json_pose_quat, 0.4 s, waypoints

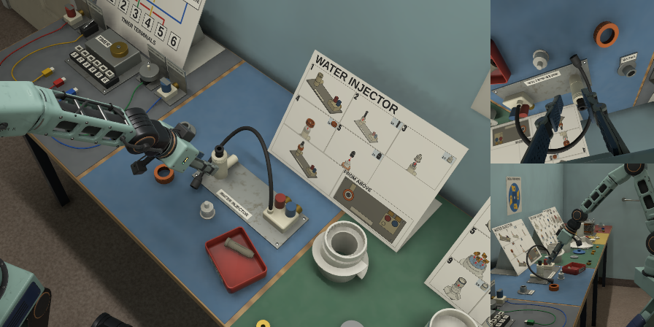R 484 -308 126, 48 -22 -85, 44 90 1, 42. Base. Camera -175 -672 1149, 55 21 -81, 37 -93 0
{"arm": {"position": [0.484, -0.308, 0.126], "rotation": [0.268, 0.218, 0.937, -0.055], "gripper": 0.042}, "base": [0.000, 0.000, 0.000]}

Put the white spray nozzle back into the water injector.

{"arm": {"position": [0.422, -0.322, 0.104], "rotation": [0.229, 0.331, 0.912, -0.076], "gripper": 0.050}}
